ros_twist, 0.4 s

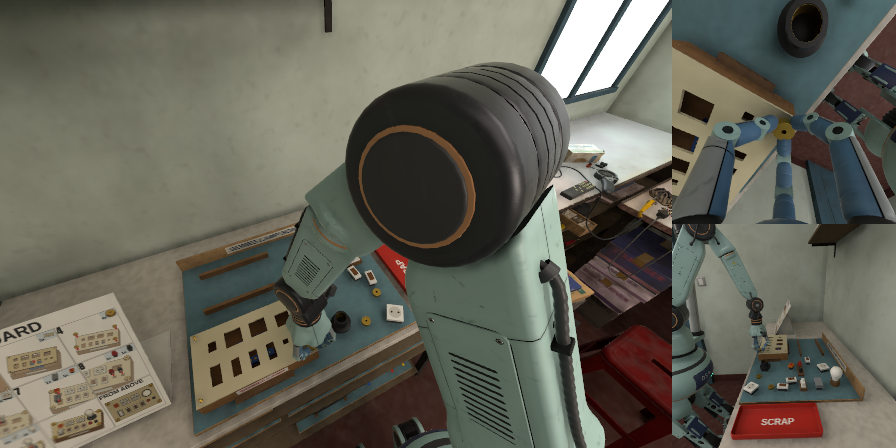R 304 143 87, 0 0 -100, -99 -12 0, 18, tips 0 -16 146, 15 9 146, -15 9 146. Base. Camera 50 180 732, 67 -26 -70, -36 -93 0

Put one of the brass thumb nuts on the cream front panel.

twist: {linear: {x: -0.001, y: 0.000, z: -0.014}, angular: {x: 0.00, y: 0.00, z: 0.00}}
gripper: {position: 0.003}
thumb: {thumb_x: 0.000, thumb_y: -0.005, thumb_z: 0.002}
index: {index_x: 0.006, index_y: 0.006, index_z: 0.005}
middle: {middle_x: -0.006, middle_y: 0.004, middle_z: 0.005}
cmd_vel: {linear: {x: 0.000, y: 0.000}, angular: {z: 0.000}}
